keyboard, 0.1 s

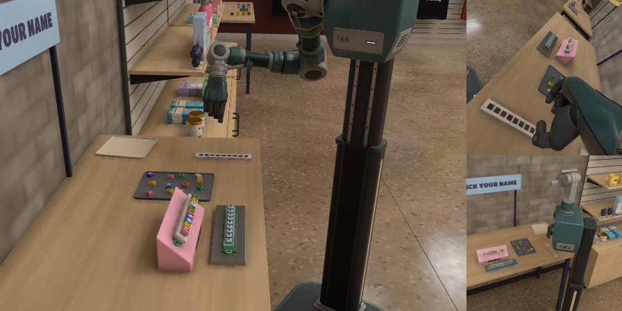R -30 546 1495, 1 100 0, -3 0 -100, 20, tips 16 22 107, 17 71 108, 7 43 74, -10 40 66, -21 39 60. Base. Camera 678, 1 41 91, 100 -2 0

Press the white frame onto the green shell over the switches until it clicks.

> d1 f22 x1
